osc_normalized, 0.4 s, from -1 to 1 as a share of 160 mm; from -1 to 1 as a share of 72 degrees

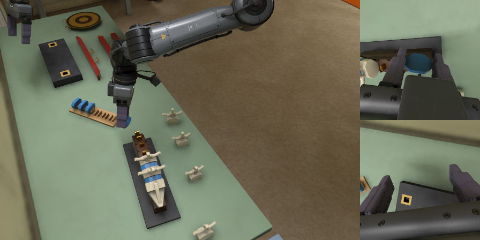R 302 -362 210, 41 0 -91, -16 -98 -7, 94. L 396 204 152, 32 4 -95, -80 -52 -30, 46. Base. Camera 849 683 809, -59 -36 -72, -52 85 0

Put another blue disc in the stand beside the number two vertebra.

[0.000, 0.000, 0.000, 0.000, 0.000, 0.000, -1.00, 0.095, 0.247, 0.047, 0.236, 0.065, -0.415, 0.32, 0.000, 0.000, 0.000]
